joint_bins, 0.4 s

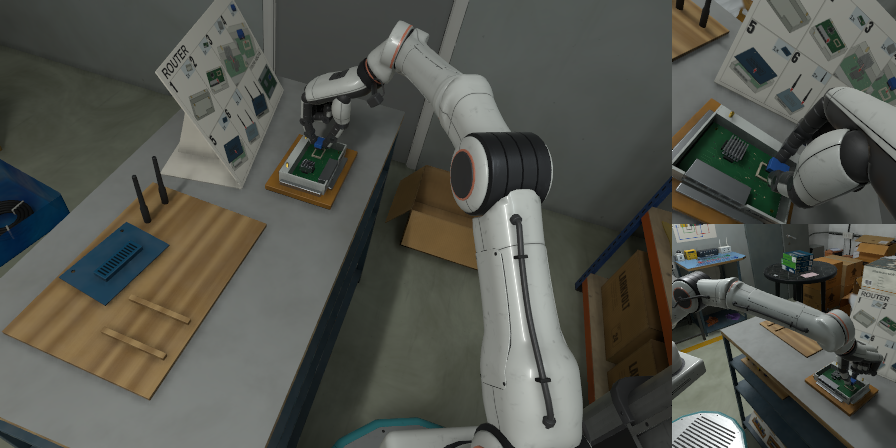R joints 85 49 53 18 73 -95, 253 -743 72, 3 -2 -100, 91 -42 3, 2, tips 21 51 177, 22 85 178, 9 64 89, -14 61 80, -31 59 72. Torso joints 438. Camera 360 102 726, -14 -66 -74, -99 8 11

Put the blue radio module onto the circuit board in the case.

128 128 132 131 123 128 0 128 128 128 128 128 128 128 128 128 128 128 128 128 128 128 128
